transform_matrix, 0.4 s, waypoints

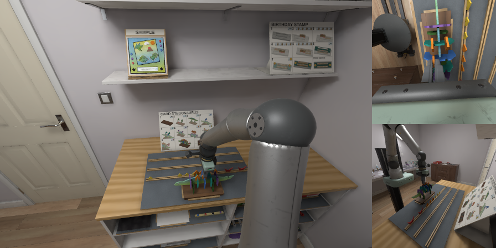R 475 -13 991, 0 0 -100, 100 0 0, 3. Base. Camera 21 139 1603, 83 -10 -55, -12 -99 0
matrix: 0.000 1.000 0.000 0.475 1.000 0.000 0.000 -0.013 0.000 0.000 -1.000 0.991; gripper: 0.003
base: 0.000 0.000 0.000

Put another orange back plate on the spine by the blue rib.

matrix: -0.002 1.000 0.001 0.475 1.000 0.002 0.001 -0.013 0.001 0.001 -1.000 0.984; gripper: 0.000
